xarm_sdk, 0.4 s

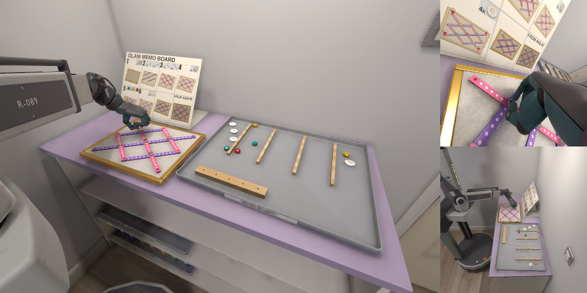R 566 302 36, -1 -1 -100, 85 -52 -1, 0, tips 18 38 104, 19 56 103, 6 36 86, -8 31 78, -18 32 70. Base. Camera 124 -349 458, 69 42 -58, 51 -86 -1
arm.set_servo_cartesian([566.0, 302.2, 36.0, -179.6, 1.0, 58.7])
arm.set_gripper_position(0)
arm.move_thumb(17.6, 38.2, 103.9)
arm.move_index(19.4, 56.4, 103.3)
arm.move_middle(6.2, 36.2, 86.3)
arm.move_ring(-8.4, 31.0, 77.9)
arm.move_little(-18.1, 32.1, 70.1)
base.move(0.0, 0.0, 0.0)

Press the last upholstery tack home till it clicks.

arm.set_servo_cartesian([566.6, 302.7, 26.0, -179.6, 0.3, 58.7])
arm.move_thumb(17.6, 38.9, 104.0)
arm.move_index(19.4, 57.2, 103.7)
arm.move_middle(6.2, 36.2, 87.4)
arm.move_ring(-9.4, 31.0, 77.9)
arm.move_little(-17.9, 32.7, 70.3)
base.move(0.2, -0.1, 0.0)
